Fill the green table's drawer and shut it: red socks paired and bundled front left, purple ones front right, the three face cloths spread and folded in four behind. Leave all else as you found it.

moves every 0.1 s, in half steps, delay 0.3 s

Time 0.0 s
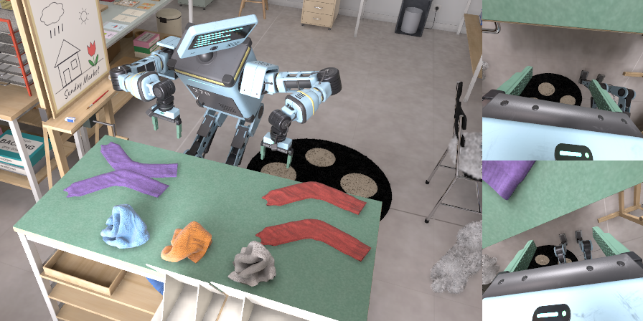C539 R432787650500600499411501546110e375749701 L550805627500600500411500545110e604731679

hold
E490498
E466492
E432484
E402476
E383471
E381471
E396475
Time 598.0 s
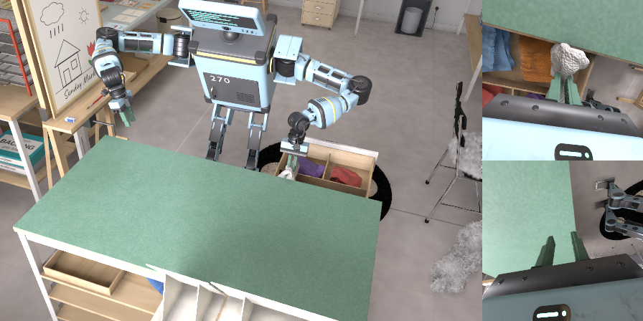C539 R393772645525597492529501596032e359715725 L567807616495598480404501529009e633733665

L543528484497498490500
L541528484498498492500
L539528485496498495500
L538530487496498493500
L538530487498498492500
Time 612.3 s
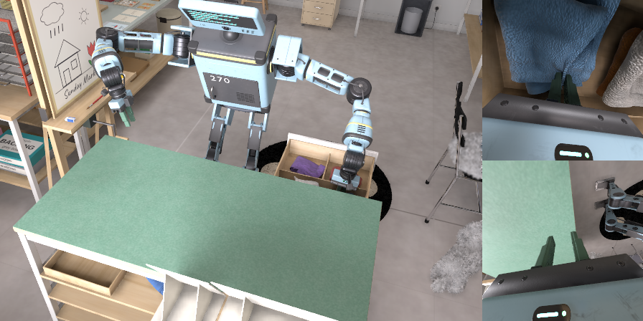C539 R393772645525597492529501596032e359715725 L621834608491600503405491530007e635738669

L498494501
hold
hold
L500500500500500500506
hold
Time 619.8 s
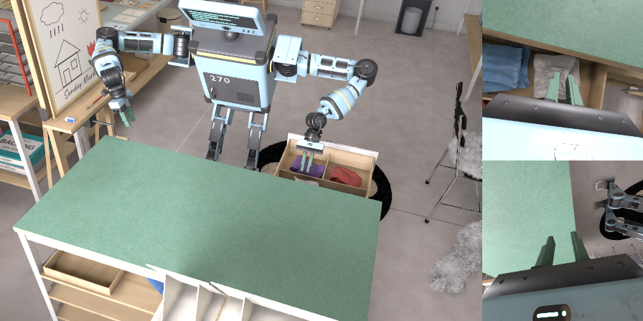C539 R393772646525597492529501596032e359715725 L579805613482581444405500530014e642725685

L476532465
L484524471
L494512485
hold
L500500500
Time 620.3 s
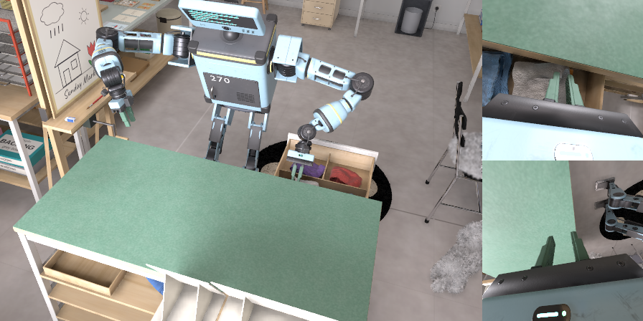C539 R393772645525597492529501596032e359715725 L570815605481578440405500530014e637734673

hold
hold
L499504498
L499508496
L499510496
L499510496
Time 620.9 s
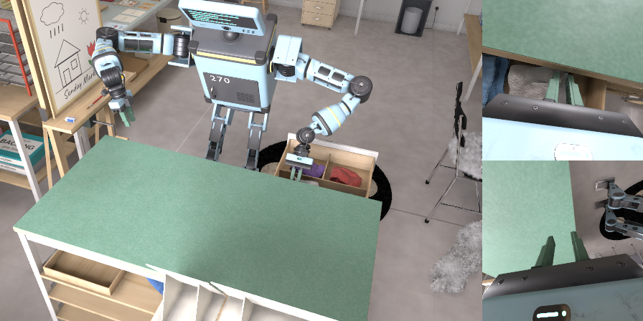C539 R393772645525597492529501596032e359715725 L569817603481578440405500530014e636736671

L497510497
L497510497
L498510499
L499512498
L499512496
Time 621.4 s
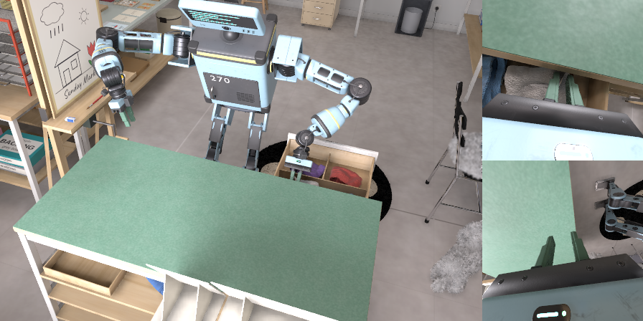C539 R393772645525597492529501596032e359715725 L569819602481578440405500530014e635738670

L499510496
L499510498500498500497
L499510498500498500496
L499510498
L500512500500500500504
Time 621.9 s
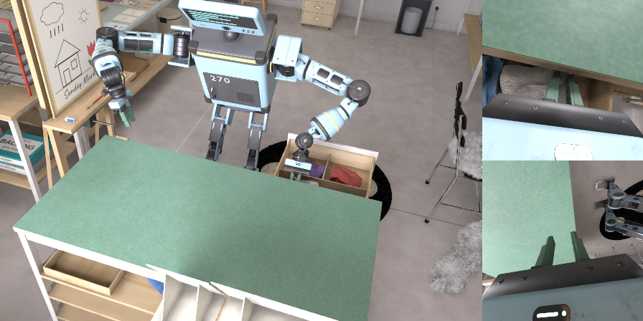C539 R393772645525597492529501596032e359715725 L568822601481578440405500530014e634739668

L500512500
L499512498e495500491
L499510498
L499510498
L500512500
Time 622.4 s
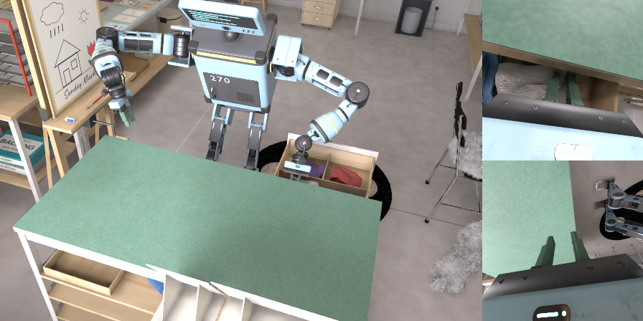C539 R393772645525597492529501596032e359715725 L568825601481578440404500529014e633741667

L500512500
L500512500
L500512500
L500512500
L500512500
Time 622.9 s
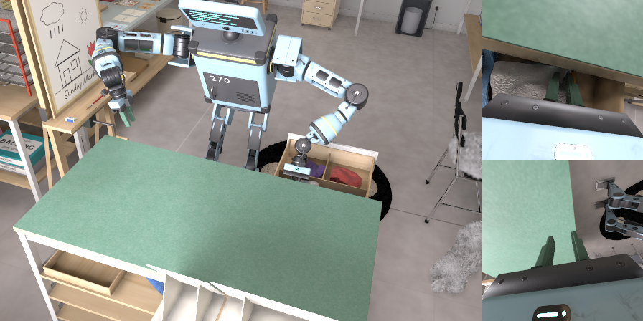C539 R393772645525597492529501596032e359715725 L568829601481578440404500529013e632742666

L500514500
L500514500
L500512500
L500500500500500500500
hold
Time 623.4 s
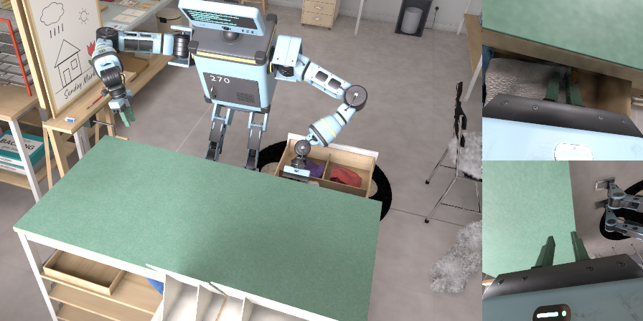C539 R393772646525597492529501596032e359715725 L568831601481577439404500529013e631743665

hold
hold
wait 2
L502494499
L502484501502500499500
L501474504
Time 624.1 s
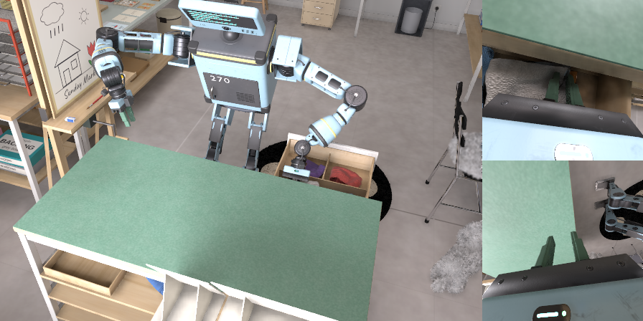C539 R393772646525597492529501596032e359715725 L568831601481577439404500530013e631744665

L504466505502500499500
L505462509
L505462511
L506464513
L507468517
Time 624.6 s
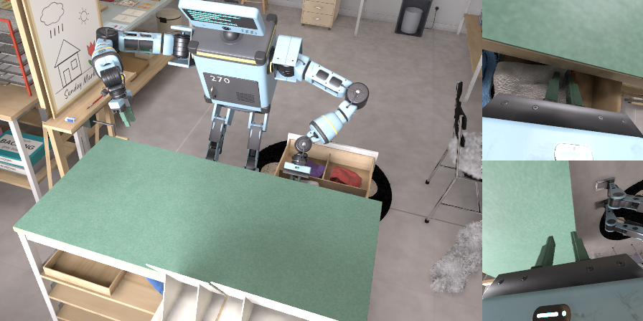C539 R393772645525597492529501596032e359715725 L568827601482578440404500529014e633741667

L510472522
L513476525
L514482529
L515486531500502500500
L512490528
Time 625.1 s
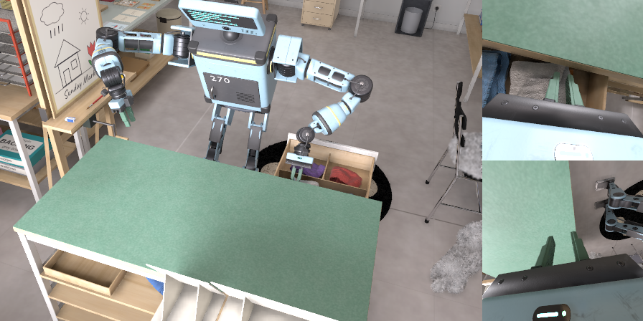C539 R393772645525597492529501596032e359715725 L570816606482578440404500529014e637735673

L510494520
L505498511
hold
hold
hold
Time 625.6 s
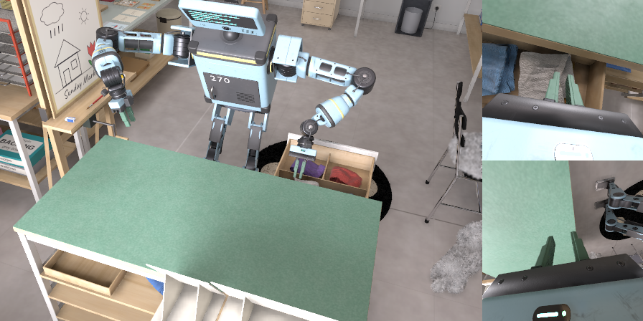C539 R393772646525597492529501596032e359715725 L574812613481578440405500530014e640730680

L507490502502500499497
L516480506504500499496
L524468512506500498500
L527458515506500498500
L531454514506500498500
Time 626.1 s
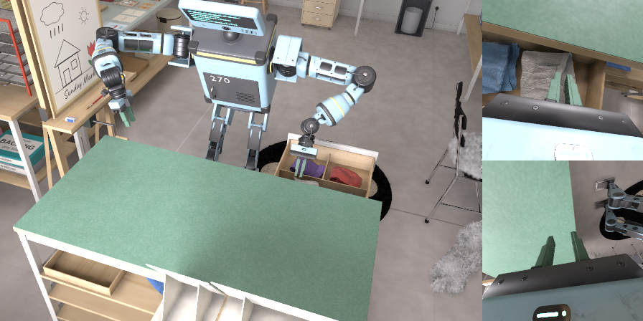C539 R393772645525597492529501596032e359715725 L575811614481579441405500530009e640729681

L531456514506500498491
L531456514508500498500
L531458514508500498500e504470543
L524466512506500498500e501482535
L517476508
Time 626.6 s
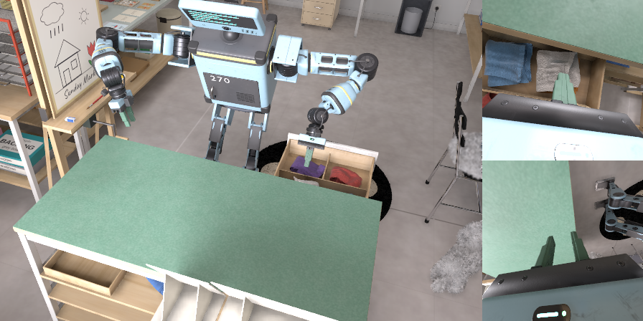C539 R393772645525597492529501596032e359715725 L583799618483582445405500530000e643720691

L509488504
hold
hold
B499500500
B492500500
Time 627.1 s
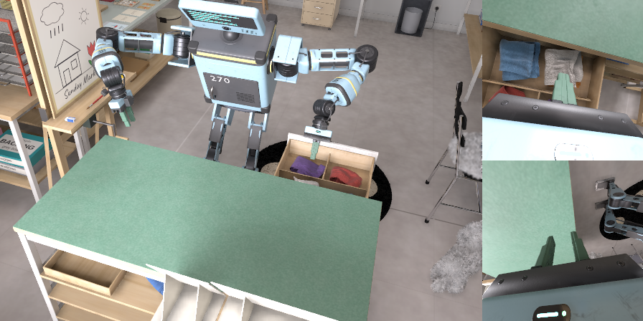C539 R393772645525597492529501596032e359715725 L588792620483584448404499530000e644714700

B480500500
B466500500
L502496508500500500500 B454500500
B446500500
B442500499
B442500499
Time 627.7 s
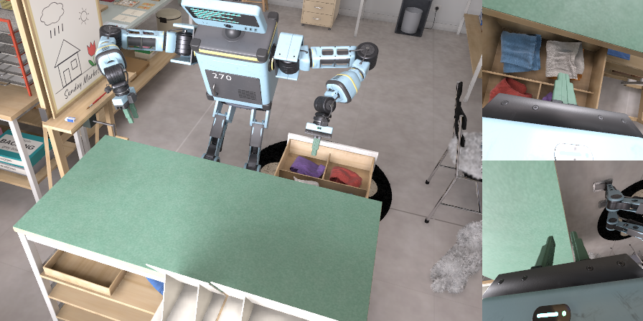C539 R396772655525597492529500596032e361715733 L590793630484584448404499530000e646714707

B445500500
B452500500
B463500500
B477500500
B491500500
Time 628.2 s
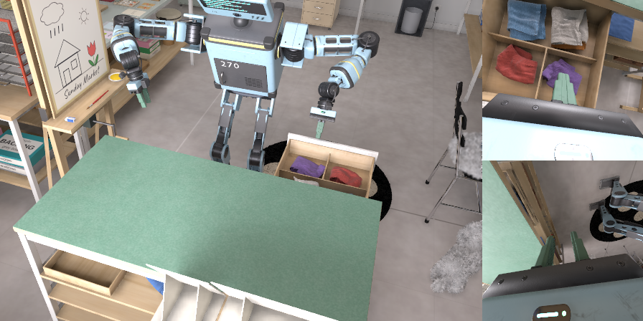C539 R405772686525597492529501596032e369715763 L599792661483584448405499530000e654714737

hold
hold
hold
hold
hold
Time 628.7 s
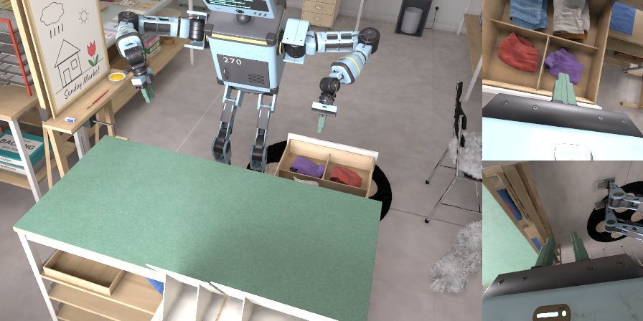C539 R407772694525597492529501596032e372715774 L601792669483584448405499530000e657714748

hold
hold
L513500515
L528502532
L543506548
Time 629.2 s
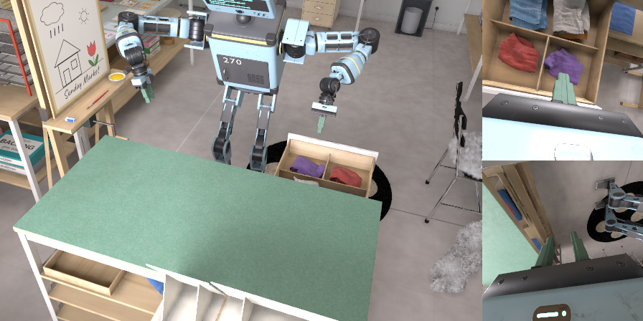C539 R407772694525597492529501596032e372715774 L601792668483584448405499530000e657714748

L552510558
L553512558
L550516553e486466554
L544520548e487478543
L539524543
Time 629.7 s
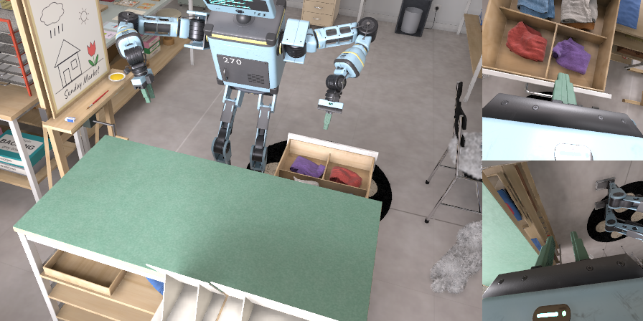C539 R407772694525597492529501596032e372715774 L611794680484584448404500530000e656706759

L536530540
L533538536
L532554533
L528566527499500498500
L517572516
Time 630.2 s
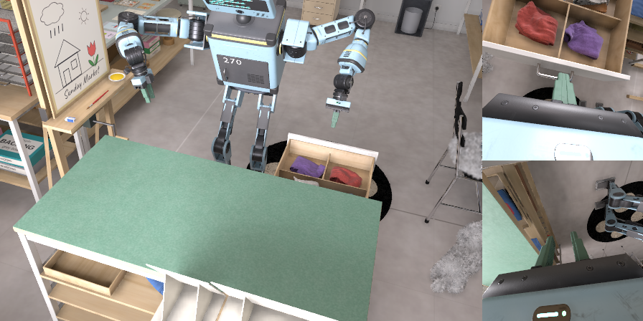C539 R407772694525597492529501596032e372715774 L622800692483584448404499529000e653700770

L508572506
L504572499
L500570494
L500554492
L500538492
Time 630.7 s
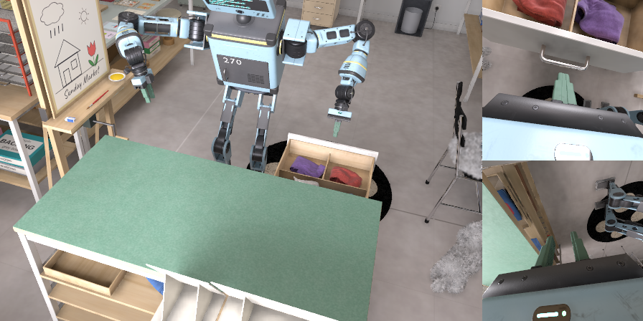C539 R407772694525597492529501596032e372715774 L627819698484584448404500530000e655714774

L498522494
hold
hold
hold
hold
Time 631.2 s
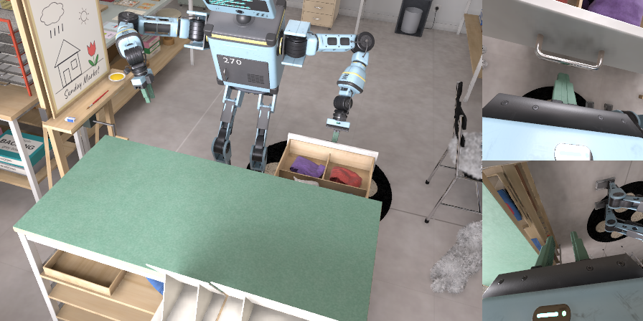C539 R407772694525597492529501596032e372715774 L627830696483584448405500530000e657727771

L498500492
L496500485499502498500
L495498481
L493498481
L493500481
L495500481e501512487
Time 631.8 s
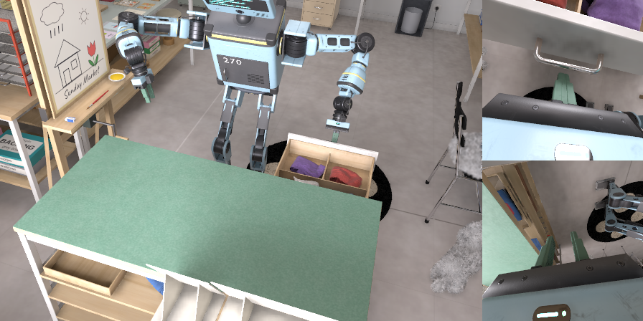C539 R407772694525597492529501596032e372715774 L626831694484584448405500530000e657728769

L494500479
L490496472
L488496464
L487496460498500501500
L486496456
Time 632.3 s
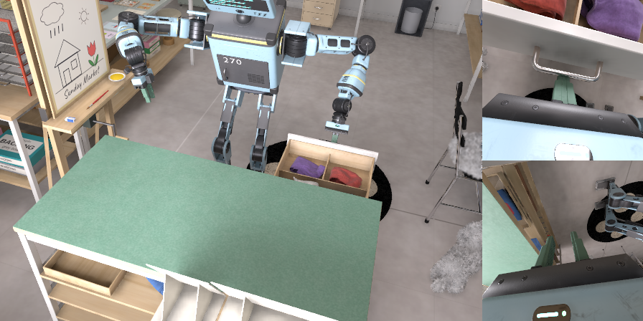C539 R407772694525597492529501596032e372715774 L625831690484584449405500530000e658729766

L485494452
L484494449
L483494447e499498444
L481494445e497494438
L481494445e496492441
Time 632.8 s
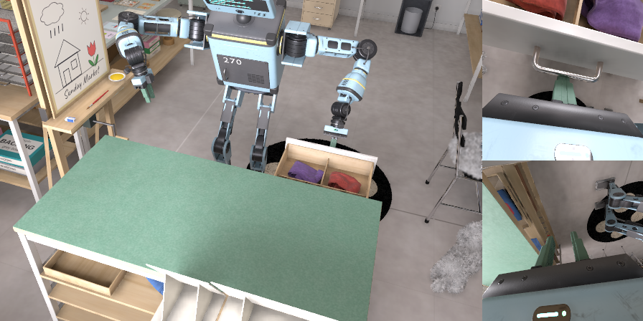C539 R407772694525597492529501596032e372715774 L622831681484585449405500530000e658731757

L481494445e493498444
L481494445e491498446
L481494445e491498446
L479494446497500503500e488500451
L479494448
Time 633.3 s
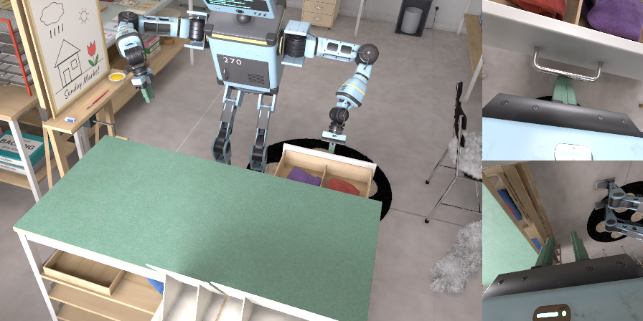C539 R407772694525597492529501596032e372715774 L618831668485585449405501530000e657730742

L479494446
L479494446
L479492446
L479492446
L479492446
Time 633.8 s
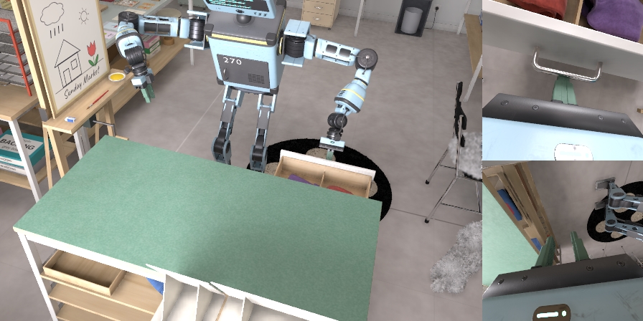C539 R407772694525597492529501596032e372715774 L615831657484585449404500529000e654731729

L479492446
L479492446
L479492446
L479492446
L479492446e478510465
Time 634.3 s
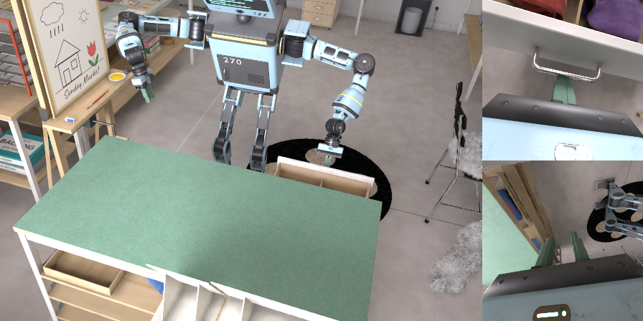C539 R407772694525597492529501596032e372715774 L611832643485585449404500529000e649732718

L478492444
L479492446
L477492446
L477492446499502502500
L477490446
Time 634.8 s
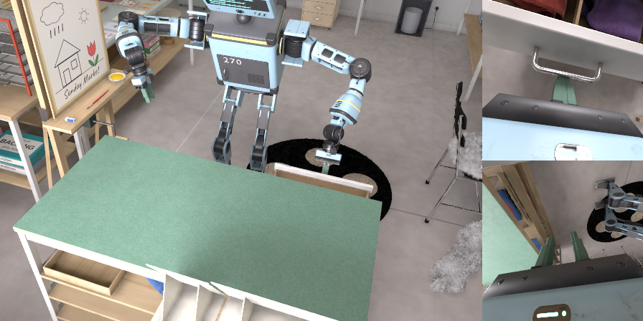C539 R407772694525597492529501596032e372715774 L607832630485585449404501529000e644734709

L479490448
L478490450e474510472
L479492454e478512479
L479492456e475508476
L480492460
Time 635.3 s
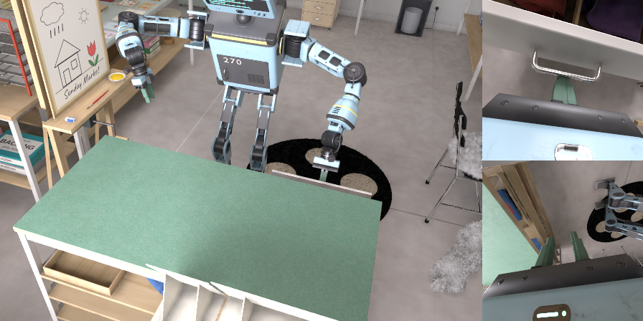C539 R407772694525597492529501596032e372715774 L603832618484585449405500530000e636734699

L482492464
L483492467
L484492471
L486492479
hold
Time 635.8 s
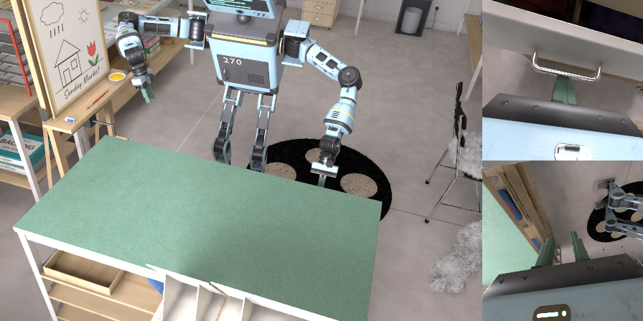C539 R407772694525597492529501596032e372715774 L600832609485585449405501530000e630737693

hold
hold
L491492490
L490492486
L489492484
L489492484
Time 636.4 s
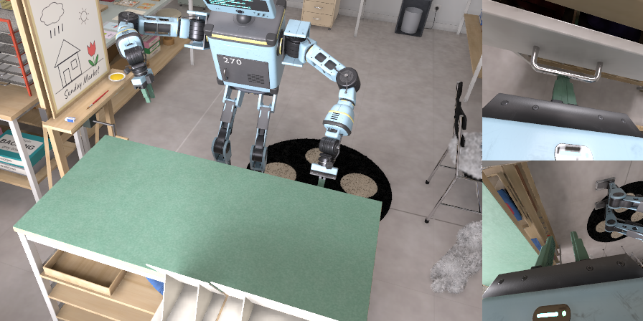C539 R407772694525597492529501596032e372715774 L600832607485585449405501530000e627737692

L489492484
L489492482
L487492483
L487492483499500502500
L487492485
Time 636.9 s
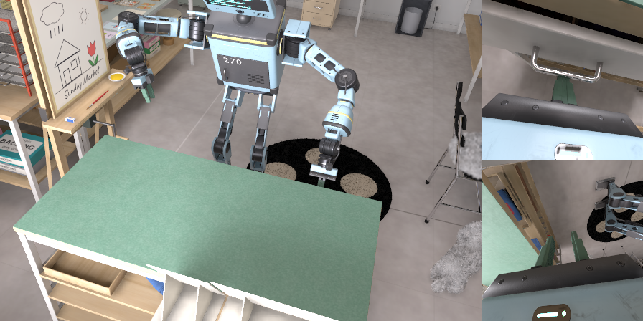C539 R407772694525597492529501596032e372715774 L599832605485585449405501530000e626738691

L489492484
L489492482
L489492482
L487492483
L487492485
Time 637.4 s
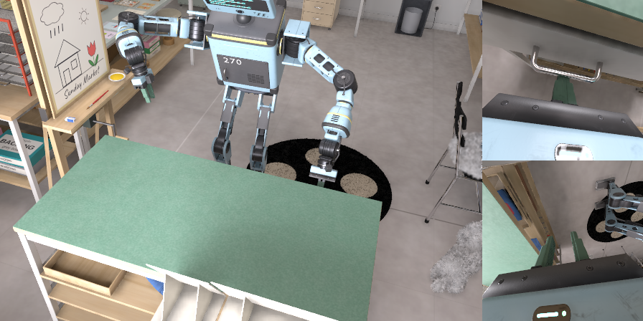C539 R407772694525597492529501596032e372715774 L598832603485585449404500529000e624739689

L487492485
L487492485
L487492483
L487492483
L487492483
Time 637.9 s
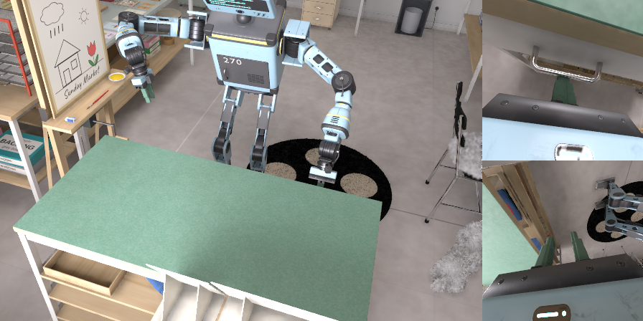C539 R407772694525597492529501596032e372715774 L598832600485585449404501529000e622740688

L487492485
L487492485
L487492485
L487492483
L487492483
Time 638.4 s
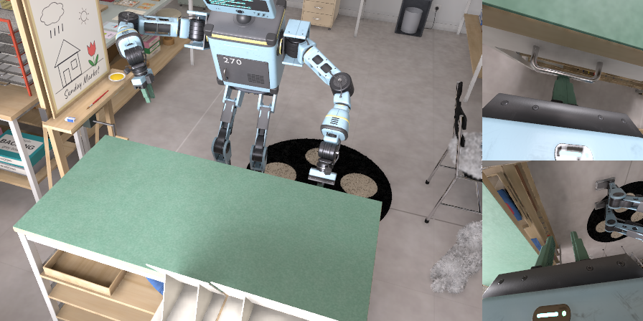C539 R407772694525597492529501596032e372715774 L597832598485585449404501529000e620741687

L500500500500500500500
L500500500
hold
hold
hold
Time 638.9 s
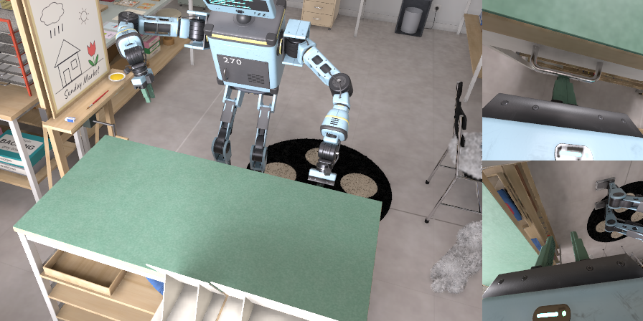C539 R407772694525597492529501596032e372715774 L597832597485585450404501529000e619742687

hold
L500500500
L504498513
R500500500500500500504 L509494531500500500510
L515488548500500500507
R500500500500500500513 L516482558498500501523
L515476562
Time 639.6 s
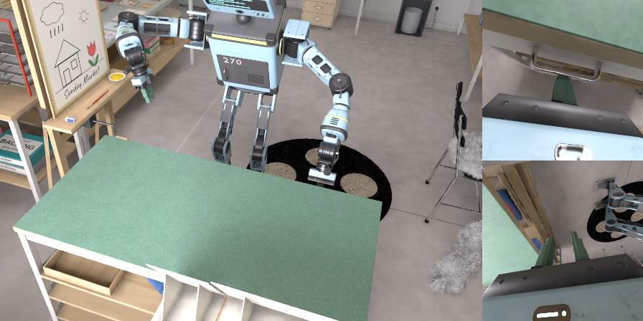C539 R407772694525597492529501596032e372715774 L596832598485585450404501529000e620741687

R500500500500500500514 L511468561500500500536
L506462559
R500500500500500500512 L502458558500502500524
L500456558
R500498500500500500511 L499458556502500499518
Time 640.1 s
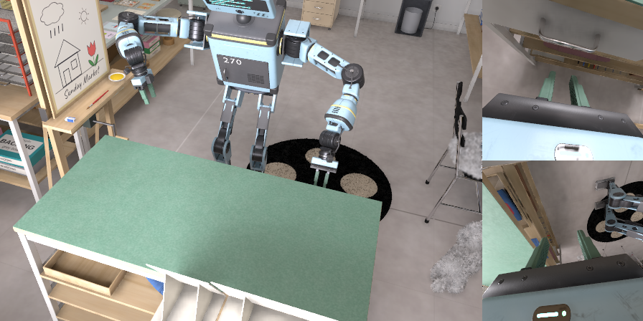C539 R407772694525597492529501596062e372715774 L600826614485585449404500529035e635734698

L499458554506500498500
R500500500500500500510 L497456555508500498515
L497456555510500497500
R500500500500500500510 L494454554510500497515
L492452552508500498500
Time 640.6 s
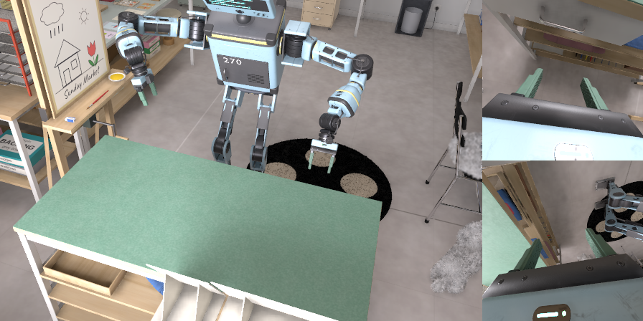C539 R407772694525596492529501596085e372715774 L600815628485585450405500530074e646730712

R500500500500500500505 L491452548508500498509
L492462540508500498500
L492472525
L496486514504500499500
hold
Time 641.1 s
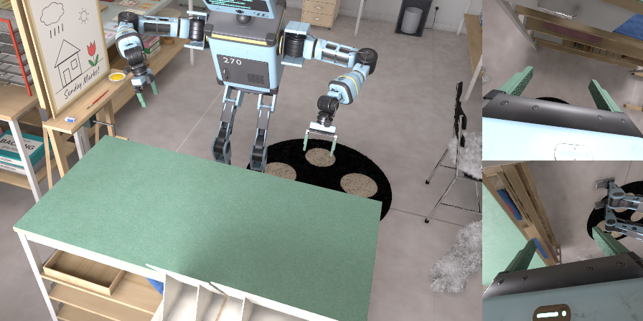C539 R407772694525596492529501596110e372715774 L597801645487589457404500530110e652728723

hold
hold
hold
hold
hold
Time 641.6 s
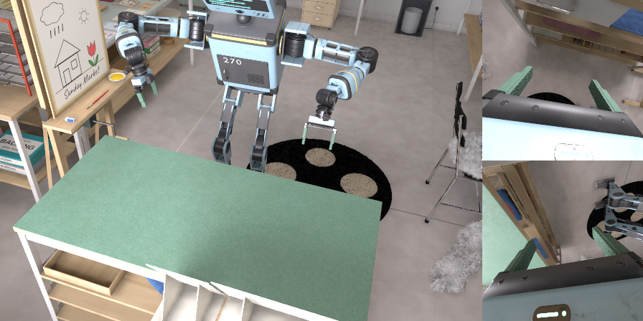C539 R407772694525596492529501596110e372715774 L596797648488591460404500530110e652727725

hold
hold
hold
hold
hold
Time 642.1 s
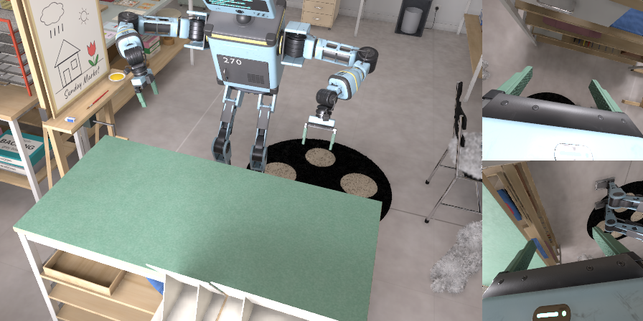C539 R407772694525596492529501596110e372715774 L596797648487591460404500530110e652727725

hold
hold
hold
hold
hold
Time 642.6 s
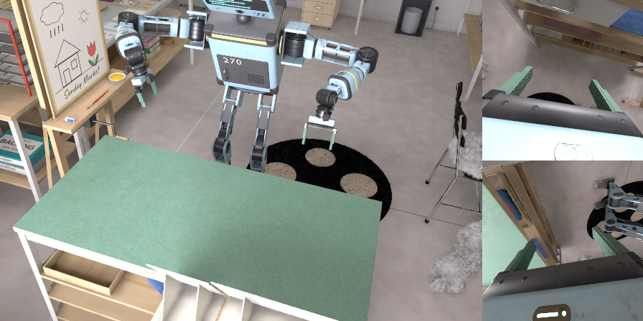C539 R407772694525596492529501596110e372715774 L596797648487591460404500530110e652727725

done
